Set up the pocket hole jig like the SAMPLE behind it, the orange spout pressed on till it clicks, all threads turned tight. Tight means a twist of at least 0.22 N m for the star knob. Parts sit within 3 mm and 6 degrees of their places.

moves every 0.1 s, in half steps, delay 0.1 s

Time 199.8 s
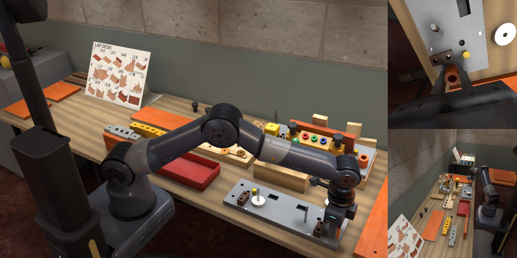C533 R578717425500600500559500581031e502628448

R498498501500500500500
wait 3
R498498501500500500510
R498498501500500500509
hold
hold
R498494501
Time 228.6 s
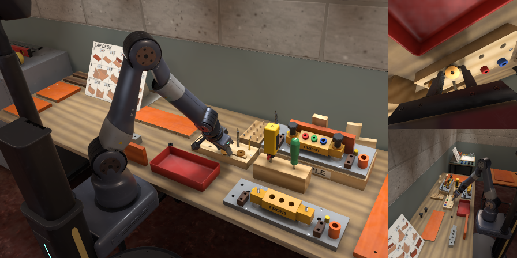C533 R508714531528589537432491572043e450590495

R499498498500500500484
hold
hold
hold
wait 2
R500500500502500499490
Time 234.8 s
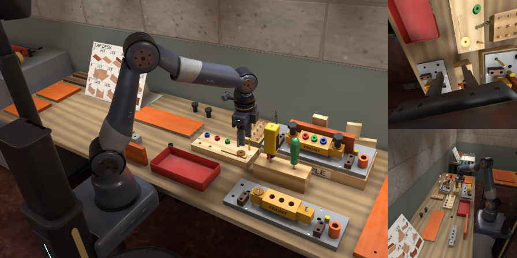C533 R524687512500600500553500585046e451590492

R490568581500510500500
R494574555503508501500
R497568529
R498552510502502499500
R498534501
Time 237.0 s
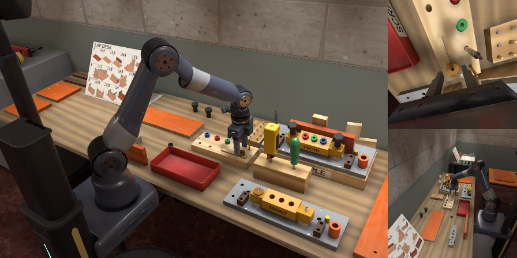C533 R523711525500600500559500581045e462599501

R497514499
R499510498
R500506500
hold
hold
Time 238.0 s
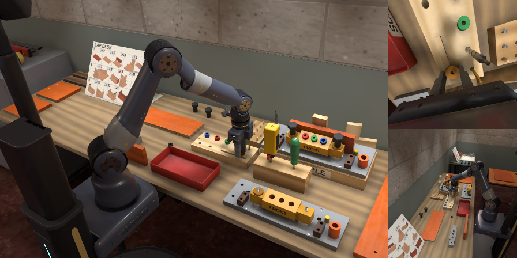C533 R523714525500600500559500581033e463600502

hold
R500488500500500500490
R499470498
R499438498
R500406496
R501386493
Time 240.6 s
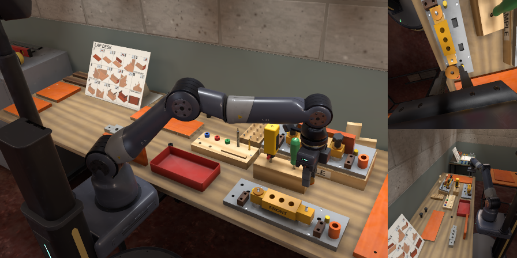C533 R561685439499600501559500581033e480616462

R499580498
R498552501
R498530501
R498512501
hold
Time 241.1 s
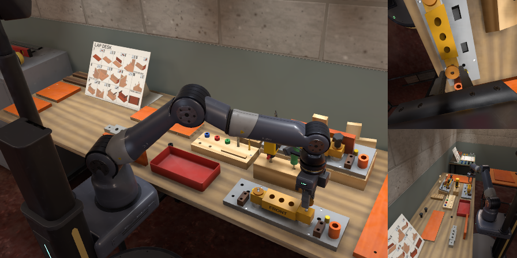C533 R561699439500600500559500581033e482619461

hold
hold
hold
R497498504
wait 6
R498508501
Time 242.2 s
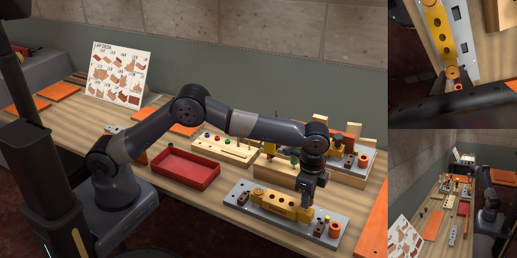C533 R561699439500600500559500581033e482619461

R498518501
R498524501
R500522500
R500518500
R498516501
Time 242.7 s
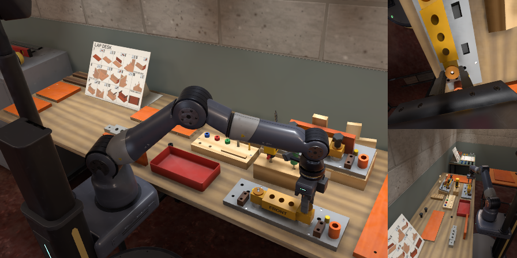C533 R561705439500600500559500581033e483621461

R498512501
R498508501
hold
hold
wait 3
R498498501500498500510
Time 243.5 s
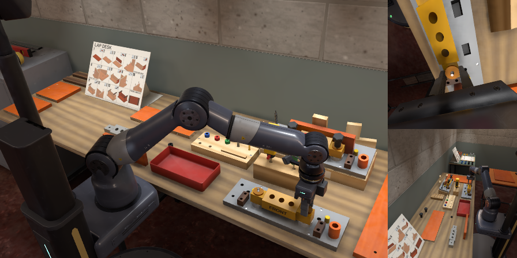C533 R561707439500600500559500581033e484622461

hold
hold
hold
R497486499
R497462499
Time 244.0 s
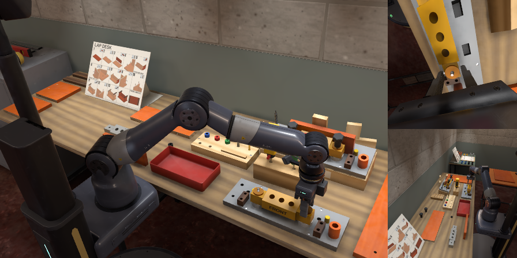C533 R561706439499600500559500581043e484621461

R496432506500496500509
R492404515500490500500
R485390532500484500500
R476392555500480500500
R469406576500478500500
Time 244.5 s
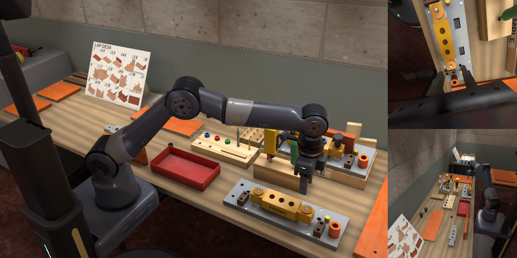C533 R559684444500600500551500586043e479614464

R463422590500476500500
R459436601500472500500
R457450607500470500500
R456460612500470500500
R454468613501470502500
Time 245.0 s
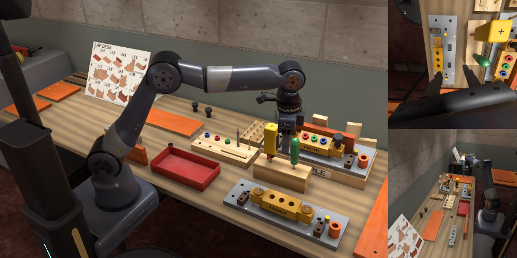C533 R549665474500600500525500597052e464598478

R453474616501468502500
R453480616500466500500
R453484616502464499500
R453486616503464501500
R455490615501464502500
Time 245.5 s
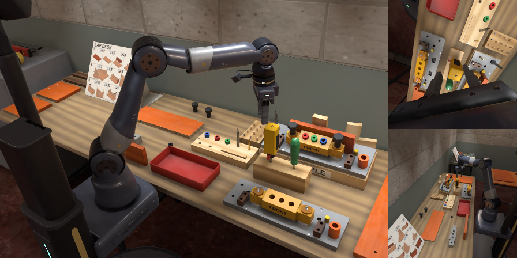C533 R536660506500600500492500600052e454591490

R455494615500464500500
R454496617502462499500
R452500618502462499500
R455502615500464500500
R453504616501462502500
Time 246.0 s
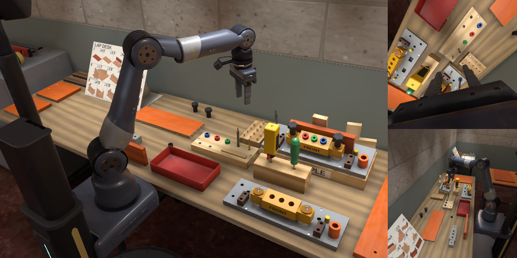C533 R524659539500600499458501591052e449591501

R455508615501462502500
R454512613502464499500
R454514613502466499500
R455518615500466500500
R456526612500466500500
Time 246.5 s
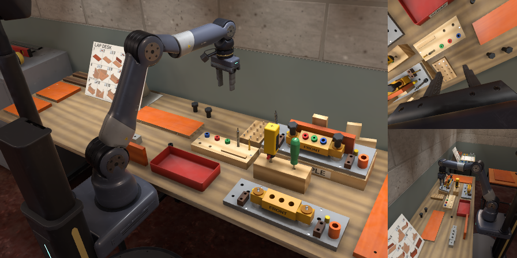C533 R512663571500600499430501571052e449596516

R457532609503468501500
R457540607503470501500
R458550604500470500500
R462562598502472499500
R465576590503474501500
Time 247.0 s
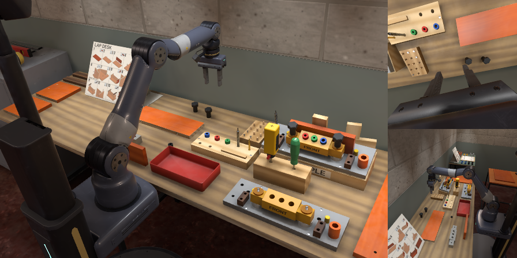C533 R501676601500600499412501548052e450609534

R471590575503476501500
R478600558502478499500
R485596537502482499500
R492586520500486500500
R496562506500490500500
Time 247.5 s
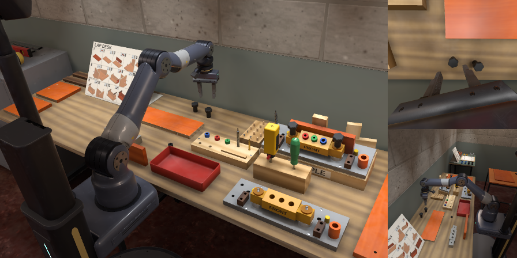C533 R496702616500600500405500530052e451623546

R498540501
R501518497
R501506497
hold
hold
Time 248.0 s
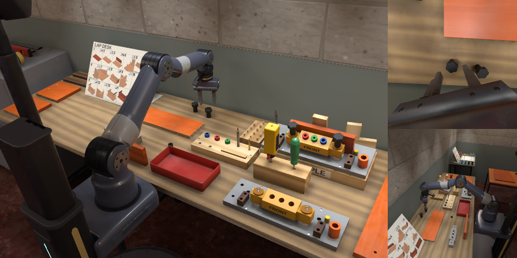C533 R496708616500600500404500528052e451625548

hold
hold
hold
R502498495
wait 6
R499516498
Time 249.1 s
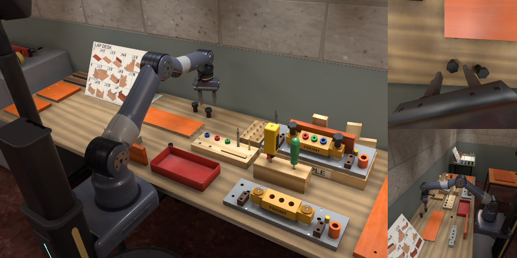C533 R496708615500600500404500528052e451625547

R499534498
R499534498
R501526497503500501493
R501518497
R501512497500500500500
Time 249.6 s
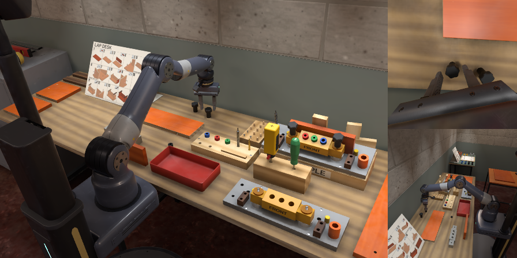C533 R496715615500600501404499528045e452627548

R500508500
R500506500
hold
hold
R499498498500500500485
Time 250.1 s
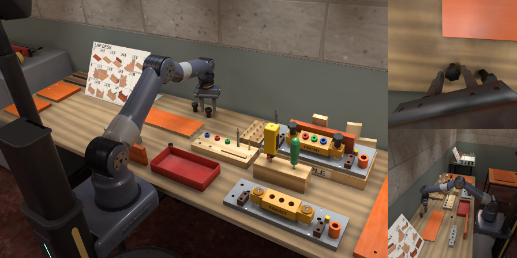C533 R496717615500600500404500528045e453628549

hold
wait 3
R501500497500500500492
hold
hold
R499488498
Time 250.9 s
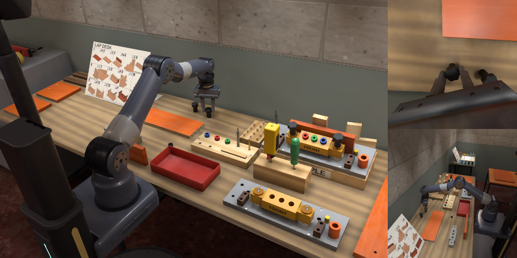C533 R496717615500600500404500528034e453629549

R500472496
R503440487500494500500
R506414472500488500500
R511406445500484500500
R518412419500482500500
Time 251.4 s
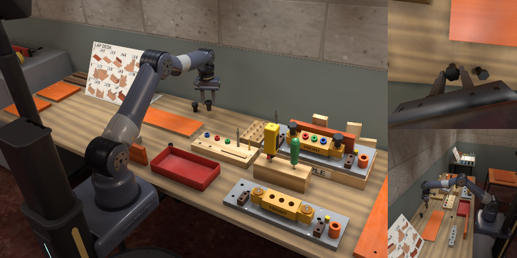C533 R498701609500600500402500520034e451618542

R523430399500480500500
R525446389500476500500
R526460384500474500500
R525470382498472501500
R526478379498470501500
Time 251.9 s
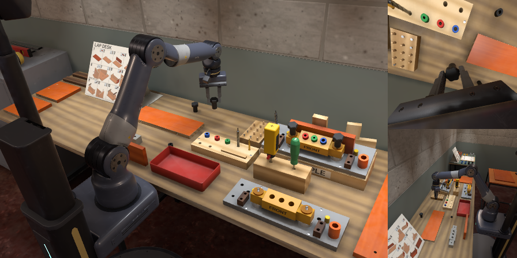C533 R504687580500600501400500497034e448599522

R527482376499470498500
R529486380499470498500
R528490378498470501500
R528494378498468501500
R526496379499468498500
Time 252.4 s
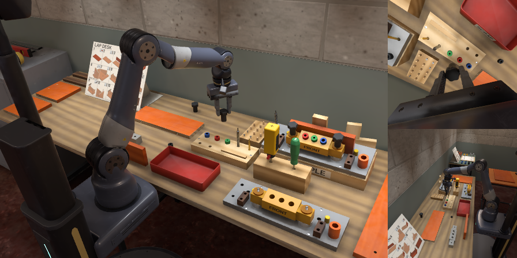C533 R511684546499600501405499468034e446590504

R528498378499468498500
R528500378498468501500
R528500378498468501500
R527500376499470498500
R527502376499472498500
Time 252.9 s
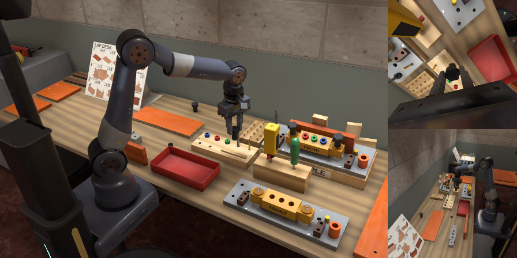C533 R518684512499600501419500442034e445587491

R529502380497472499500
R529502380498474501500
R529504380500476500500
R527508381499478498500
R527510385497480499500
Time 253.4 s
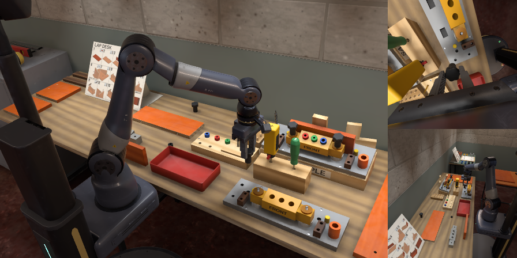C533 R525685478499600501435500424034e450589480

R522514406497486499500
R517520431500490500500
R510522462
R502520490
R498512501
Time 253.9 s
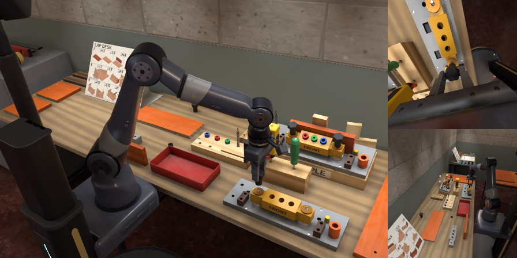C533 R529691462499600500441500419034e455592474

hold
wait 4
R499500503
hold
hold
R498500501
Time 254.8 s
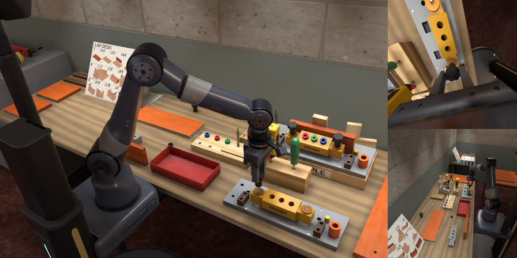C533 R529691463499600500441500419034e455592474

hold
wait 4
R498510501
R497520499
R499520498
R500514500
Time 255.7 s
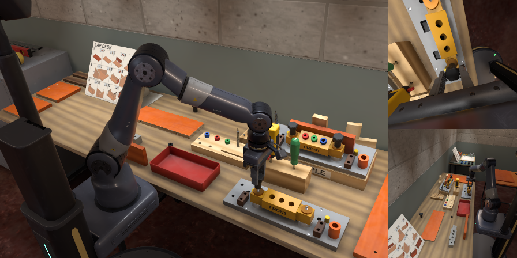C533 R529695463499600500441500419034e457593474

R500510500
R498508501
hold
hold
hold
hold
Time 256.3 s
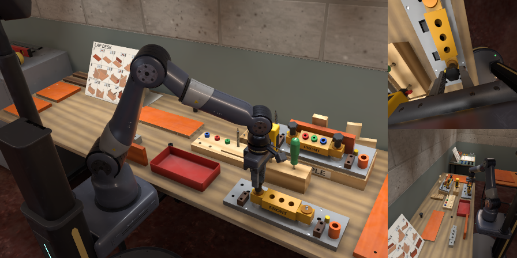C533 R529697463499600500441500419034e458593474

R498500501500544500500
R498500501500588500500
R497500499500604500500
R497500499500606500500
R497500499500604500500
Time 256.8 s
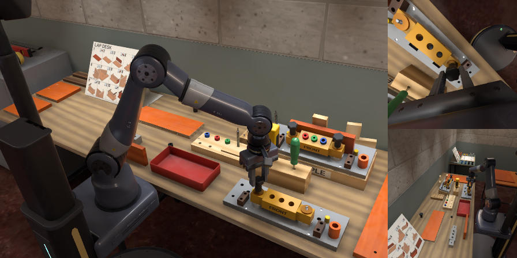C533 R529697463500600500402500478034e457593474

R497500499500604500500
R497500499501604502500
R497500499501604502500
R497500499501604502500
R497500499501604502500
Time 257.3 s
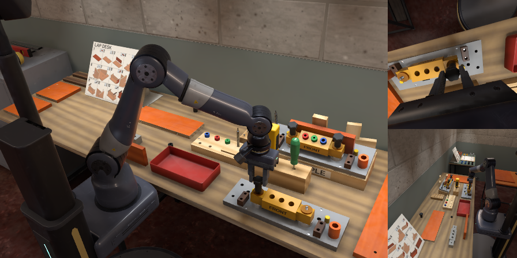C533 R529697463500600501428500570034e457593474

R497500499501604502500
R497500499501604502500
R497500499503606501500
R497500499503604501500
R498500501503604501500
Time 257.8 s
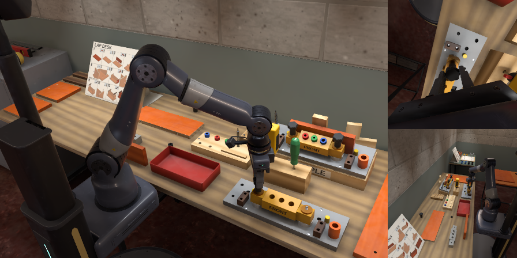C533 R529697463500600500519500598034e457593474

R498500501503604501500
R498500501503604501500
R497500499502606499500
R497500499502606499500
R498500501502604499500
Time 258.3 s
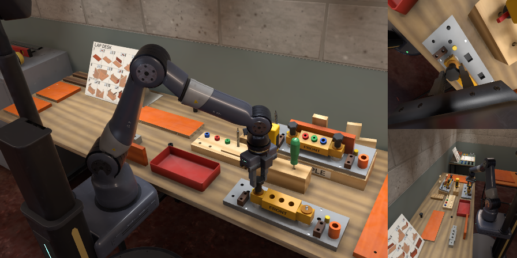C533 R529697463500600500593500537034e457593474

R498500501502604499500
R498500501502604499500
R497500499502606499500
R497500499502604499500
R498500501500604500500
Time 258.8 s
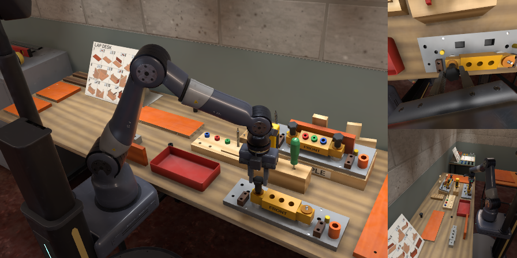C533 R529697463500600500582500443034e457593474

R498500501500604500500
R498500501500606500500
R498500501500598500511
R498500501500562500500
R500500500500520500500
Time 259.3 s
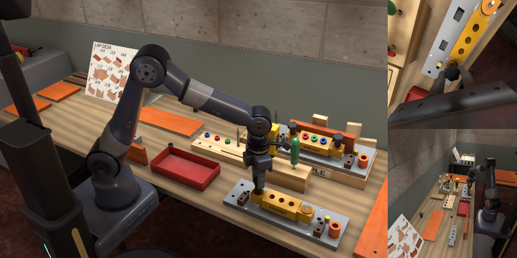C533 R529697463500600500511500401045e457593474

hold
hold
hold
R497498499500454500500
R497498499502408499500
R500498500502392499500
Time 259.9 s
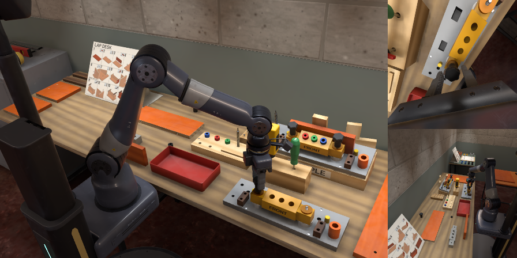C533 R529697463500600500533500406045e457593474

R500498500500392500500
R498500501499392498500
R498500501499392498500
R500498500500390500500
R500498500500390500500
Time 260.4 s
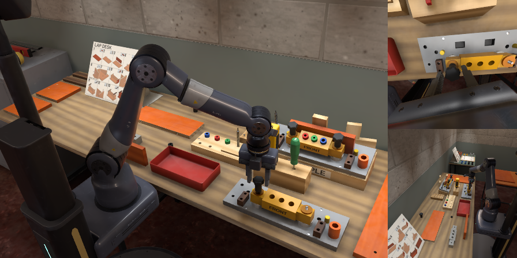C533 R529697463500600501598500480045e457593474

R498500501500392500500
R498500501500392500500
R500500500499392498500
R499498498499390498500
R497498499500390500500
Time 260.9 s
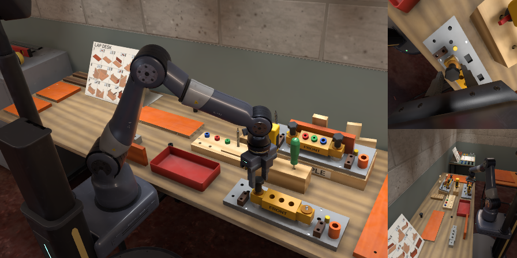C533 R529697463500600501567499574045e457593474

R498500501500392500500
R500500500500390500500
R500500500500390500500
R498500501500392500500
R498498501499392498500
